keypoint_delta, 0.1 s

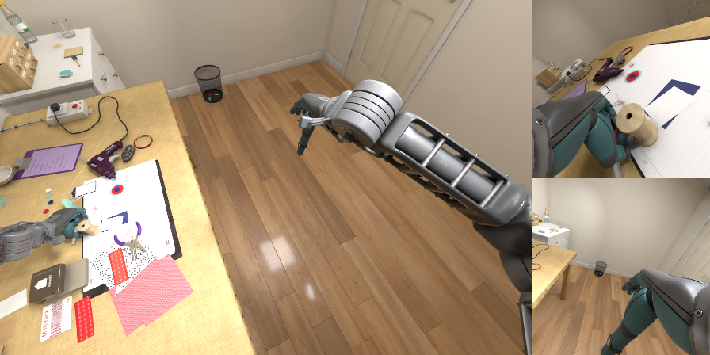R 78 378 383, -25 95 17, -6 -19 98, 96, tips 15 -12 123, 21 106 124, 4 106 125, -13 107 122. L -648 733 262, -1 100 3, 18 3 -98, 6, tips 18 -32 106, 18 -62 107, 6 -43 70, -10 -41 63. Base. Camera 1492, 0 84 54, 100 0 0

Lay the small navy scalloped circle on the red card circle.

R500500500 L501501500500500495498500504t500503501i500498500m500500500r500500500 B500500500
